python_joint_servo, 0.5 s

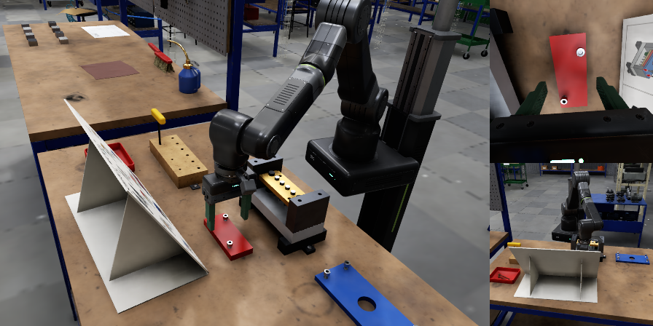R joints -33 53 60 0 66 -65, 622 284 58, 0 0 -100, 99 14 0, 76. Torso joints 457. Base. Camera 881 934 624, -35 -79 -51, -93 37 6
arm.servo_j([-0.571, 0.932, 1.054, 0.000, 1.156, -1.143])
arm.gripper.move(0.076)
torso.move(0.457)
base.move(0.000, 0.000, 0.000)

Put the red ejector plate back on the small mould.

arm.servo_j([-0.571, 0.963, 1.070, 0.000, 1.109, -1.142])
